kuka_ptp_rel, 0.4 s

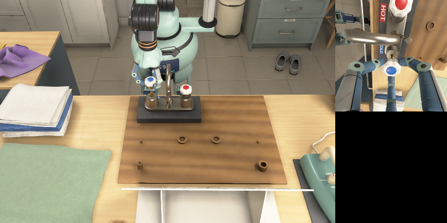R joints 4 9 113 0 51 19, 405 -28 1025, -1 0 -100, 92 -39 -1, 36, tips 0 -25 146, 22 14 146, -23 14 146. Torso joints 276. Base. Camera 1221 68 1738, -68 -3 -73, -2 100 -3

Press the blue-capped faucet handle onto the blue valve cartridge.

PTP_REL {A1 -0.24, A2 1.96, A3 0.20, A4 -0.58, A5 -1.89, A6 1.60}
GRIP(21.5)
